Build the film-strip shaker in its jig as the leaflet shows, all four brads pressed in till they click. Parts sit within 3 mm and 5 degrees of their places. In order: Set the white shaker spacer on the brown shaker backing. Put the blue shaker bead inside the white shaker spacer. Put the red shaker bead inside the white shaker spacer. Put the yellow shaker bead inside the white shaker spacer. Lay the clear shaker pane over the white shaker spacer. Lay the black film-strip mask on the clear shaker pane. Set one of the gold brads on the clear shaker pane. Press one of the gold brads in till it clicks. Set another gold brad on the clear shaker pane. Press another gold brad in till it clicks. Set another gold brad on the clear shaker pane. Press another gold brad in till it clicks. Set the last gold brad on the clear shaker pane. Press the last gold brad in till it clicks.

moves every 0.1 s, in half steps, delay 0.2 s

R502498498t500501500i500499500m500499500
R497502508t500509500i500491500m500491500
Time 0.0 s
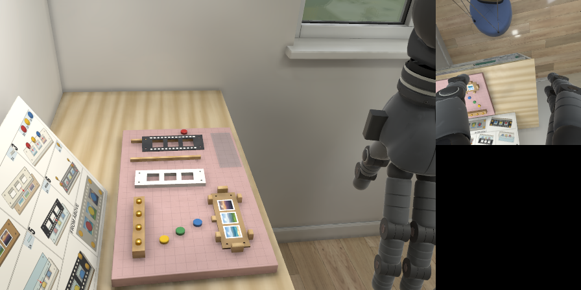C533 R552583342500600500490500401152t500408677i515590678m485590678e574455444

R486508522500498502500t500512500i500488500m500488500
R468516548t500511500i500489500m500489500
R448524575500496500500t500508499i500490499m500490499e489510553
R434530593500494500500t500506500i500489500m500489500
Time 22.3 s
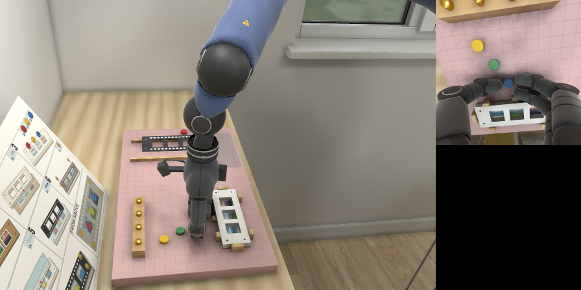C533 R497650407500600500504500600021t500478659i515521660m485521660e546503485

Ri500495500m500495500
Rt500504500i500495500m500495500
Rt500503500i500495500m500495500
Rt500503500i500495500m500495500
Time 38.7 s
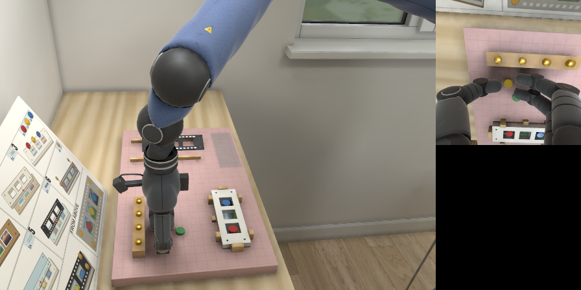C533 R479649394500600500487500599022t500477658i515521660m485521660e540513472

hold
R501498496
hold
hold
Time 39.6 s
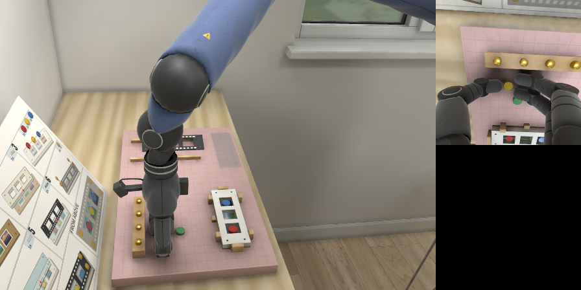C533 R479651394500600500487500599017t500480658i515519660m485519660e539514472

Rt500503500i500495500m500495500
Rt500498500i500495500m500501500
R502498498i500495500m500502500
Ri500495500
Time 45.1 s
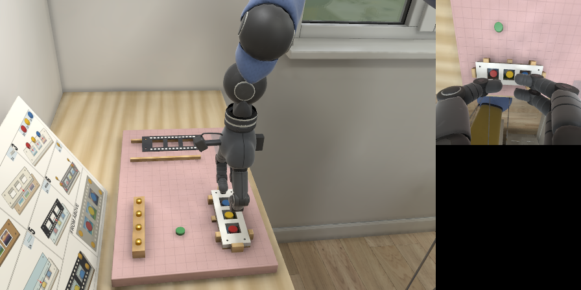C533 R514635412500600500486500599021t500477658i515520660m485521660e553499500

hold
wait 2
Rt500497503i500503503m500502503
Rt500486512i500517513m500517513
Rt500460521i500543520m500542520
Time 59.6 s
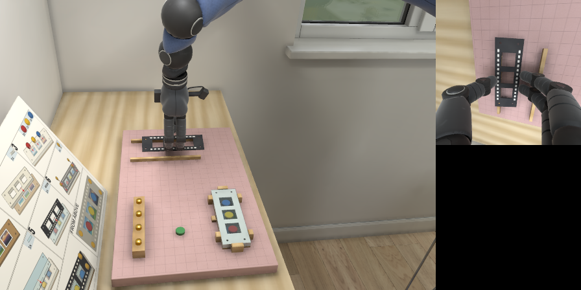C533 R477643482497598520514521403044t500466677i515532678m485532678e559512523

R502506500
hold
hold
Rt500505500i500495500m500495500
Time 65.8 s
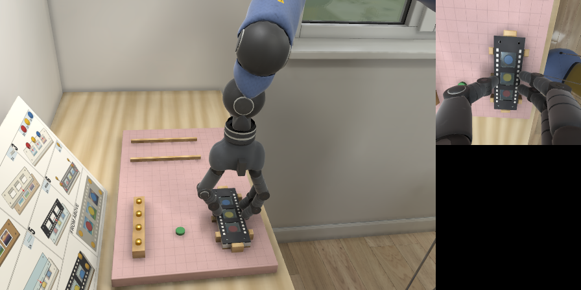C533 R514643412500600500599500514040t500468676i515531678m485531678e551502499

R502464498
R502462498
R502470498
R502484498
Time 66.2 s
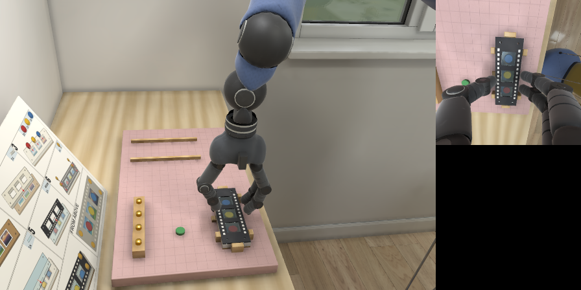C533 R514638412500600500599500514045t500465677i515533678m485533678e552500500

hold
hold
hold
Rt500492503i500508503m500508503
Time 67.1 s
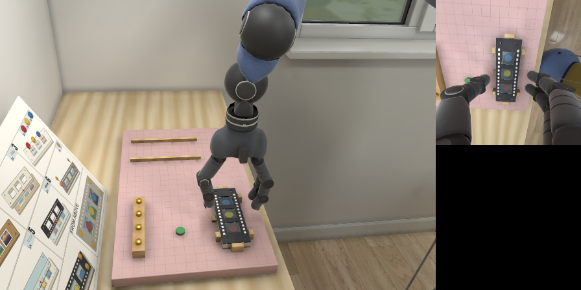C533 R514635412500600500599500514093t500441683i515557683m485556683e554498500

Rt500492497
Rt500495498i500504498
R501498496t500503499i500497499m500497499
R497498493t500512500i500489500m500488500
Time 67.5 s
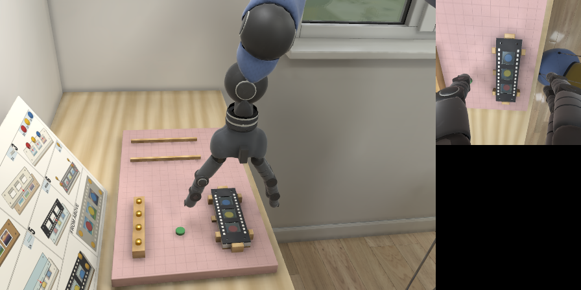C533 R514635412500600500599500514152t500409677i515589679m485589679e554498500

R491498492t500512500i500489500
R480498487t500511500i500489500m500490500e491500480
R473496481t500508499i500490499m500490499
R469496479t500507500i500490500m500490500
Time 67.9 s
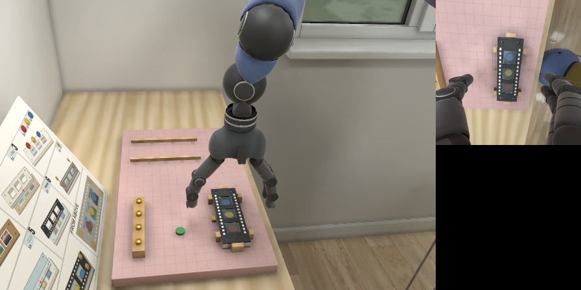C533 R513635411500600500599500514139t500418677i515580679m485580679e553498500

R467498480t500506500i500489500m500490500
R467498480t500506500i500488500m500489500
R467496479t500507500i500489500m500489500
R467496479t500508500i500489500m500489500
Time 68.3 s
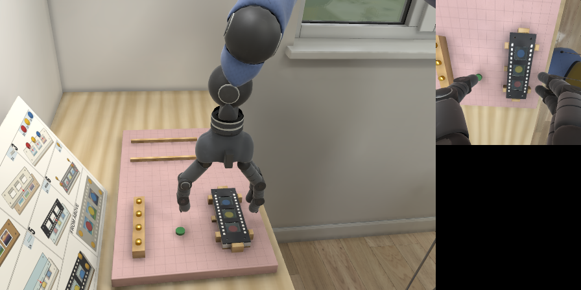C533 R506635407500600500599500514119t500427677i515568678m485568678e551498494

R465498478t500508500i500489500m500489500
R465498478t500508500i500488499m500489500
R467498479t500509500i500488494m500489495
R467498479t500509500i500488488m500488490
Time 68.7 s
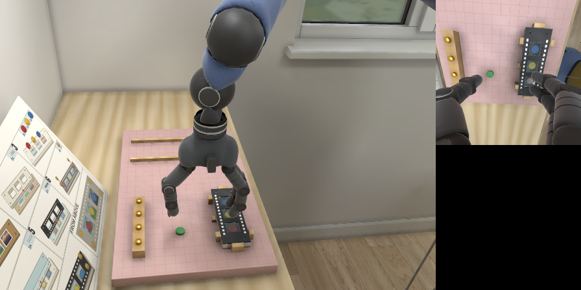C533 R499635403500600500599500514096t500436677i515554678m485555678e548500488

R467498479t500509499i500487483m500488484
R467498479t500509498i500489487m500488486e488506460
R467496479t500512491i500490493m500489491e490506462
R467496479t500512487i500490499m500490497
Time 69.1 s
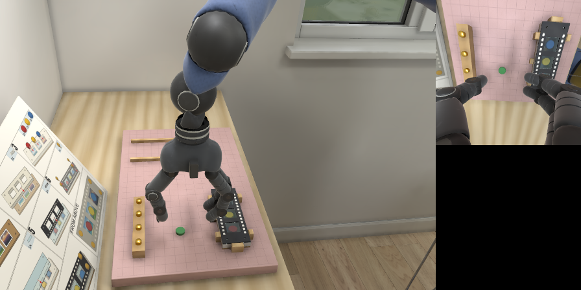C533 R491635399500600500599500514069t500447677i515537667m485539669e546501482

R467498479500500500500t500512485i500488500m500489499
R467498479t500511490i500489500m500488500
R467498479t500509495i500494500m500495500
R467498479t500507499i500496500m500495500
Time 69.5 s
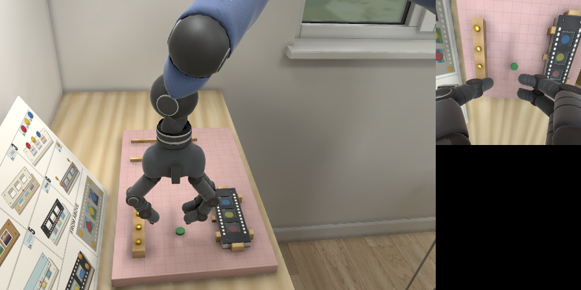C533 R484635395501600500599499514041t500462664i515525661m485526660e544502475

R467500479t500505500m500497500
R467504479t500506500
R469508481t500507500
R473514481t500506500
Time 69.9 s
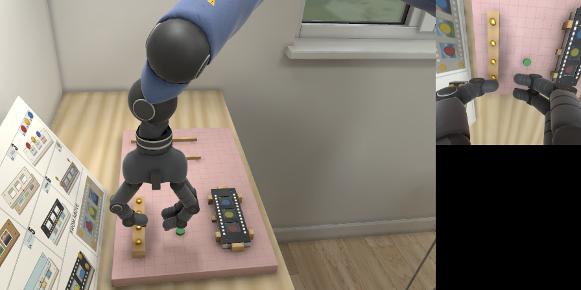C533 R476636390501600500599499514024t500472659i515518660m485519660e542505467

R476518484t500506500
R484522487t500501499i500499499m500499499
R491520492t500502498i500497499m500497499
R497514495t500502500i500499500m500499500
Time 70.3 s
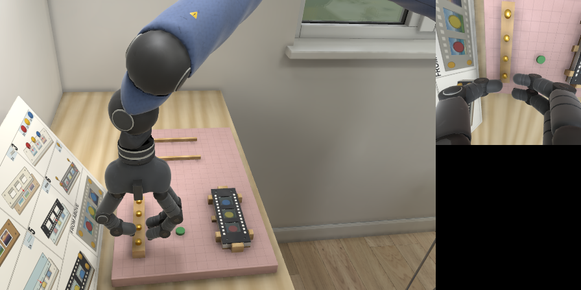C533 R469639387501600500599499514016t500479659i515517660m485517660e540509461

R500508498i500501500m500501500
hold
Ri500501500
hold
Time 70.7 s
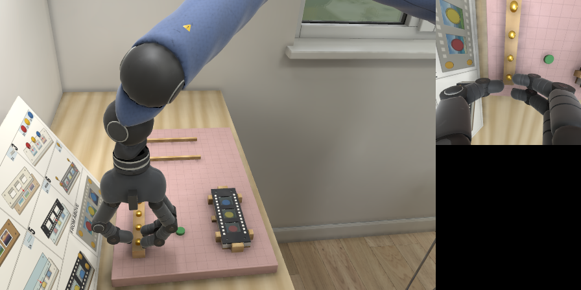C533 R468643386501600500599499514012t500481659i515516660m485516660e539512459

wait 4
R502506498
R503514496
R503514496
R502508498
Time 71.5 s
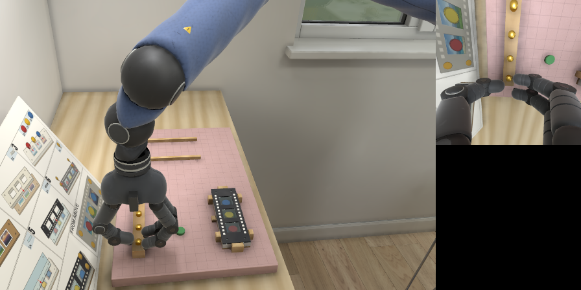C533 R468644386501600500599499514013t500482659i515517660m485517660e539512459

hold
R502500498
hold
hold
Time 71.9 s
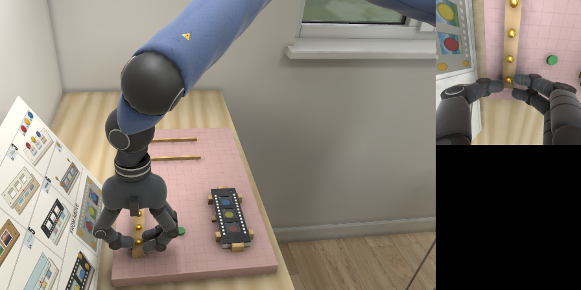C533 R468646386501600500599499514013t500482659i515517660m485517660e538514459

Rt500505499i500496500m500496500
Ri500495500
R502496500t500505499m500496500
Rt500504500i500495500m500495500
Rt500498500i500499500
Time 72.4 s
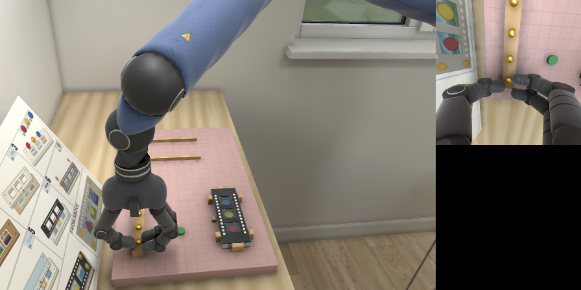C533 R468646386501600500599499514007t500485658i515514660m485515660e538514459

Rm500495501
Ri500500499m500495500
Rt500503499i500498499m500500499
R501496496t500505498i500496498m500500498
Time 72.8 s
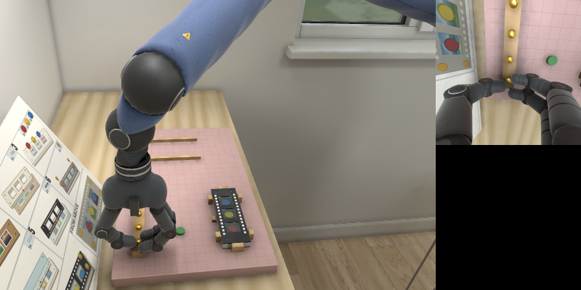C533 R468646386500600500599500514004t500485659i515513660m485510660e538514459

R503490496t500505500i500495500m500499500
R502482498t500501499i500499499m500499500
R502476498t500502498i500497498m500498500
R502474498t500504497i500495497m500497499e503486492
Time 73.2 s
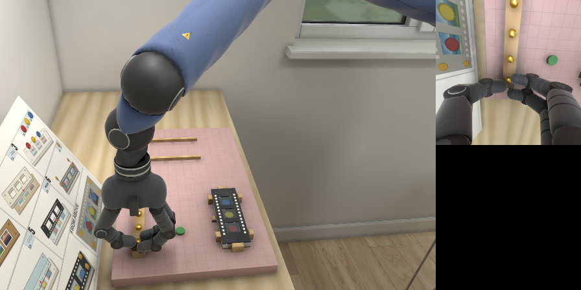C533 R468646386501600500599499514002t500486659i515513661m485508659e538514459

R503474496i500495497
R505474497m500497499
R518480501t500505498i500494497
R538484504
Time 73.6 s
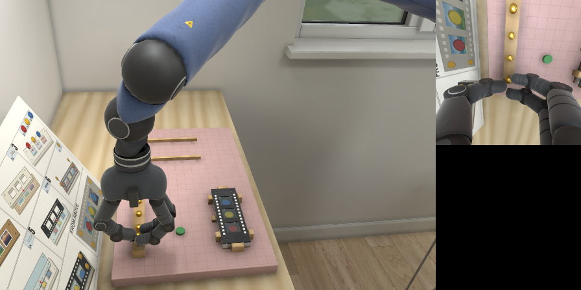C533 R468641386500600500599500514001t500486658i515513661m485506659e539510459

R576490506
R610494508
R626496510e516480561
R628498510e518480553
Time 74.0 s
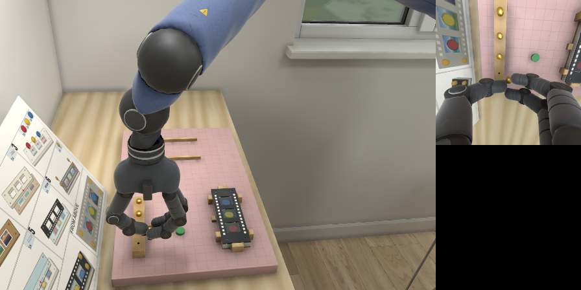C533 R477638387500600500599500514000t500486659i515513661m485504658e541506465

R616502508
R594502507500500498500
R564504504
R538508502
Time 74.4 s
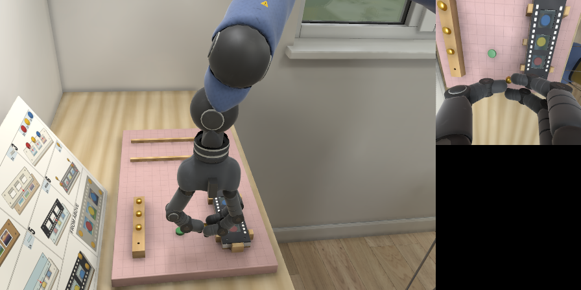C533 R503638390499600500599501514000t500486659i515513661m485504658e545501478

R516504499
R507500497
hold
hold
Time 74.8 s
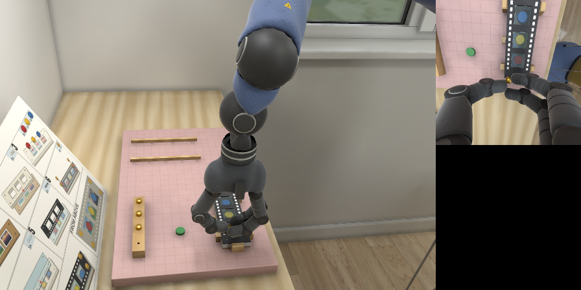C533 R512639391500600500599500514000t500486659i515513661m485504658e546502482

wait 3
R500504500
R500510500
R502512498
R502508498
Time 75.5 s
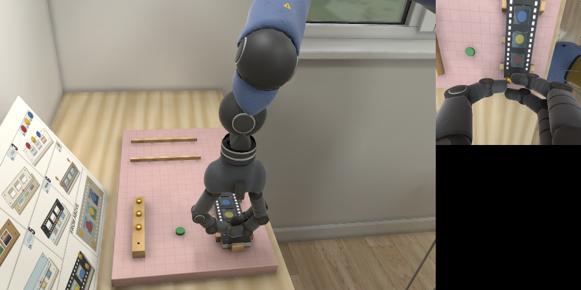C533 R512639391500600500599500514000t500486659i515513661m485504658e546502482

R502508498
R502506498
R502504498
hold
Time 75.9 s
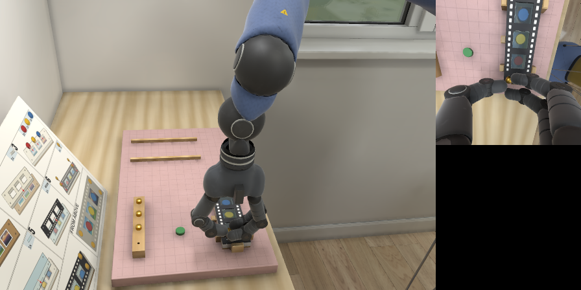C533 R512642391500600500599500514000t500486659i515513661m485504658e545504482

hold
hold
R502502498
R500508498
R500510498
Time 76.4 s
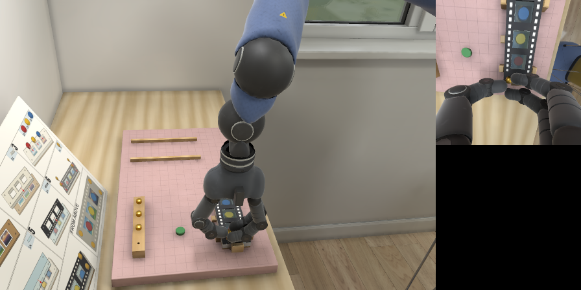C533 R512643391500600500599500514000t500486659i515513661m485504658e545504482

R500508498
hold
hold
hold
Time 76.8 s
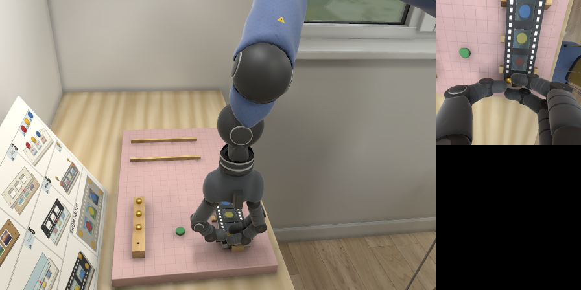C533 R512645391500600500599500514000t500486659i515513661m485504658e544506481

R503498496t500502499i500496498
Rt500500499i500499500
R502498498t500498500i500502500m500502500
R502496498t500497500i500503500m500503500
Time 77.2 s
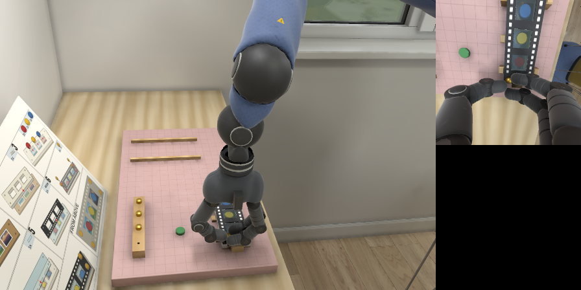C533 R512645391500600500599500514000t500486659i515513661m485504658e544506481

R502490498t500496500i500505500m500505500
R504484499t500496500i500503500m500510501e504488499
R512484504m500510502
R521488509t500499500
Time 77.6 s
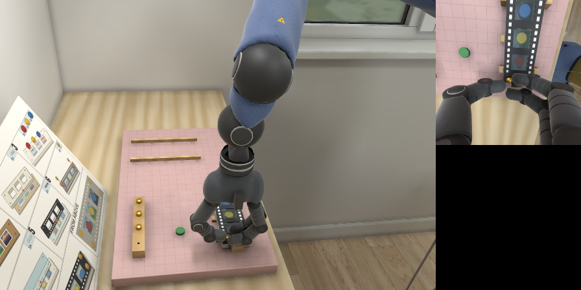C533 R512645391500600500599500514005t500484659i515516661m485507658e544506481

R521496509i500500499
R515502506
R508510501m500501500
R502514498
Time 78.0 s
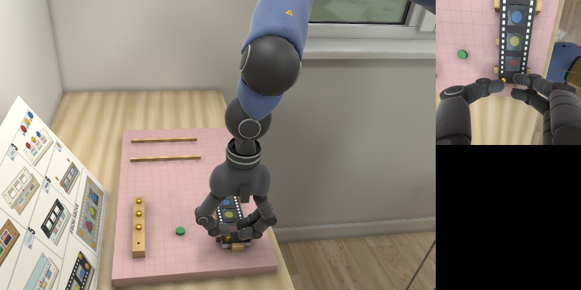C533 R515642393500600500599500514013t500481659i515517661m485516660e546503484

R503514496
R502514498
R504518499
R504520499
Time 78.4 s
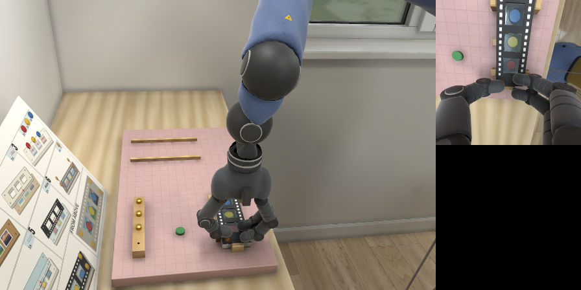C533 R515645393500600500599500514012t500482658i515517660m485517660e545505484

Rt500499503
Rt500498505
hold
Rt500497506
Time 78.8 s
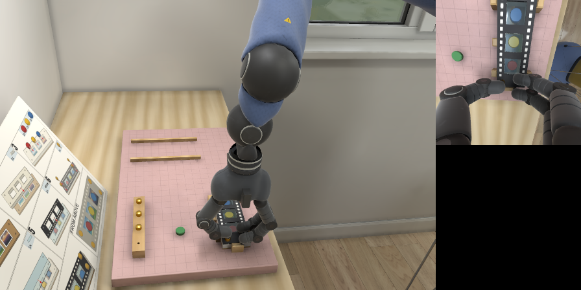C533 R515646393499600500599501514011t500483655i515517660m485517660e545506484

R506512499t500497507
R508496499t500496508
R506480499t500496508
R492476499
R472476500t500499501
R441484501t500502497e497496483
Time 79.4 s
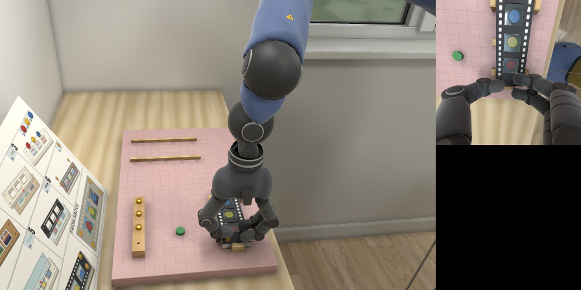C533 R516644393500600500599501514014t500481661i515517660m485517660e545504484

R413492502t500502496e492504474
R396496504e487514468
R390496505e483522465
R390496507t500500499e482520459
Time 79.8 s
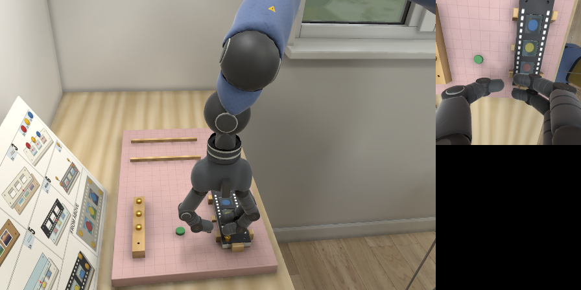C533 R503641394500600500599500514014t500481660i515517660m485517660e545503481

R394498505
R406498503
R424502504
R449504500
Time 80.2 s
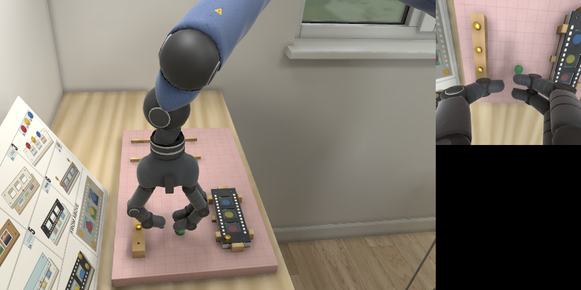C533 R479641395501600500599499514013t500481659i515517660m485517660e542507473

R472508500
R490512498
R498516500
R502514498
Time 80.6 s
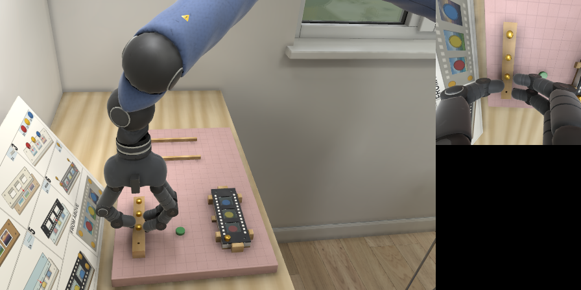C533 R467643396501600500599499514013t500481659i515517660m485517660e540511467

R502510498
hold
hold
hold
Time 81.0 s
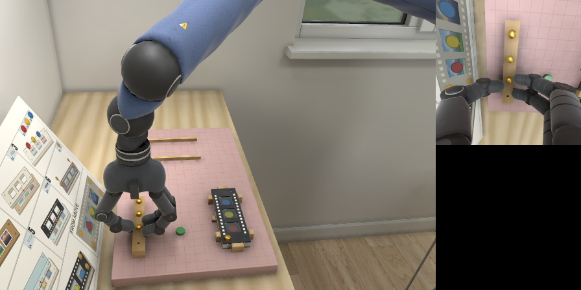C533 R466646396500600500599500514013t500481659i515517660m485517660e539513467

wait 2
R503498496t500505500i500495500m500495500
hold
Ri500495500m500495500
Rt500504500i500495500m500495500
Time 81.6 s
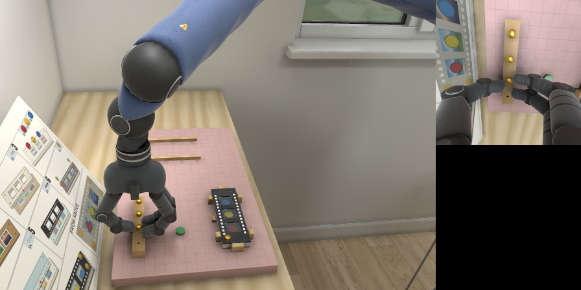C533 R467646396500600500599500514009t500484659i515515660m485515660e539513467

Rt500499500i500499500m500495500
Rm500495500
Rt500501498i500498498m500500499
Rt500505498i500496498m500499499
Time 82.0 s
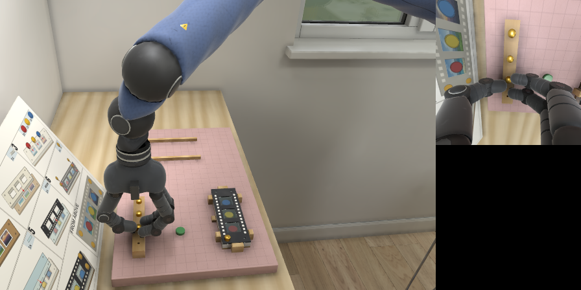C533 R467646396500600500599500514003t500485659i515513661m485509660e539513467

Rt500506497i500495498m500499498
hold
R502494498i500494497
R502488498
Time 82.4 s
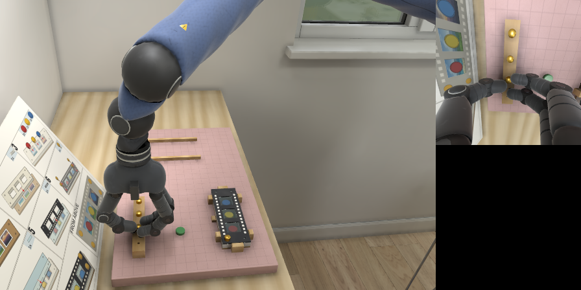C533 R467646396500600500599500514002t500486659i515513661m485507659e539513467

R502480498i500493497
R503474496
R502472498
R502474498
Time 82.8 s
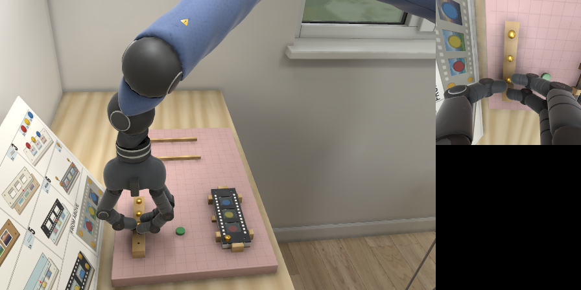C533 R467643396500600500599500514001t500486659i515513661m485507658e539512467

R511476498
R525480496e506486503
R554486494e509482518
R586492492e513482534
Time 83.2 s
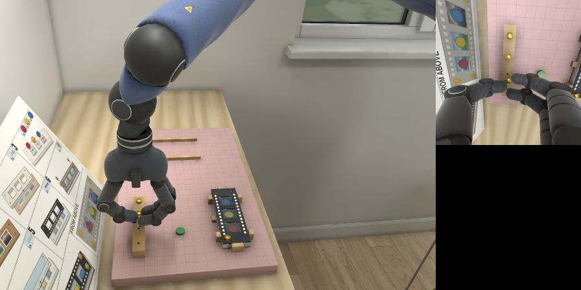C533 R468638396500600500599500514001t500486658i515513661m485507658e540509468

R611496489
R624498487
R625500490
R623500489e511490530
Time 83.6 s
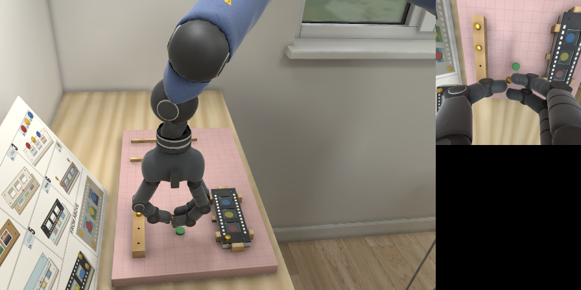C533 R487637394499600500599501514001t500486658i515513661m485507658e544503475

R613500488e509490520
R599502490
R574506492
R548508493
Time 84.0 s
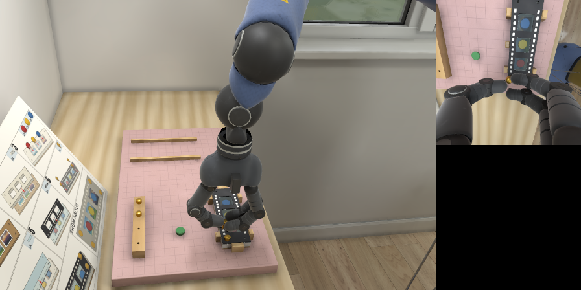C533 R512637393499600500599501514001t500486658i515513661m485507658e547500483

R525506496
Rt500504498i500492495
hold
hold
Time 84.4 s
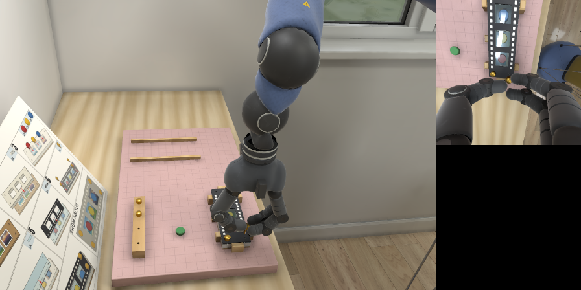C533 R521639392500600500599500514001t500486658i515513661m485507658e547501485

hold
hold
hold
hold
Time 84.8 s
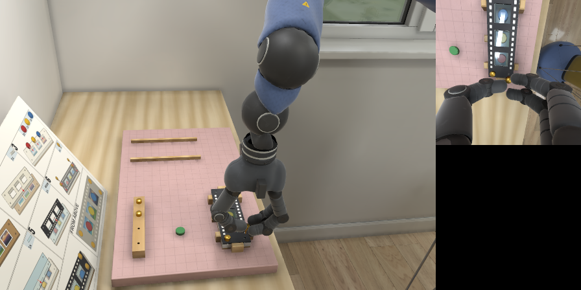C533 R521639392500600500599500514001t500486659i515513661m485507658e547501485

R502504498
R502512498
R502512498
R500508498
R502506498
R502506498
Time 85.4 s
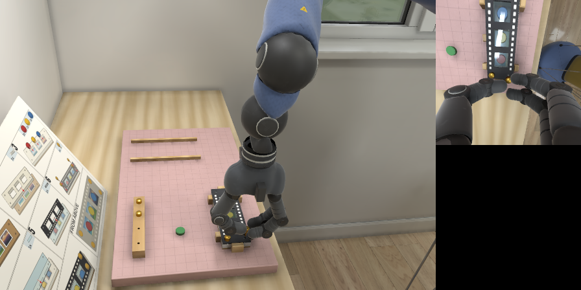C533 R521641392500600500599500514001t500486659i515513661m485507658e546502484

R502504498
hold
hold
hold
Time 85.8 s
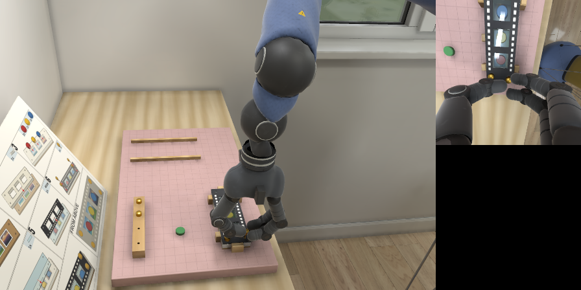C533 R521643392500600500599500514001t500486659i515513661m485507658e545504484

R500504498
R500508498
R503510496
R503506496
hold
